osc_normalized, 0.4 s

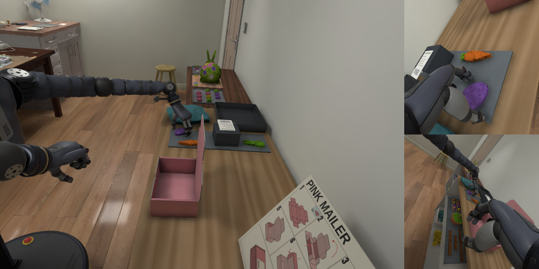R 388 -121 984, 12 32 -94, 32 88 34, 34, tips 15 22 125, 24 71 126, 6 71 125, -10 40 66, -22 39 60. L 661 460 801, 0 0 -100, -74 67 0, 79, tips 15 0 124, 24 -94 125, 6 -94 125, -10 -40 66, -22 -39 59. Base. Camera 670 -665 1428, 8 86 -50, 100 -4 8

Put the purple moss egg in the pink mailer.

[0.000, 0.000, 0.000, 0.000, 0.000, 0.000, 0.30, 0.000, 0.000, 0.000, 0.000, 0.000, 0.000, 0.000, 0.000, 0.000, 0.000, 0.000, 0.000, 0.000, 0.000, 0.000, 0.001, 0.001, -0.004, 0.000, 0.000, 0.000, -0.36, 0.000, -0.049, 0.000, 0.000, 0.052, 0.000, 0.001, 0.049, 0.000, 0.000, 0.000, 0.000, 0.000, 0.000, 0.000, 0.000, 0.000, 0.000]
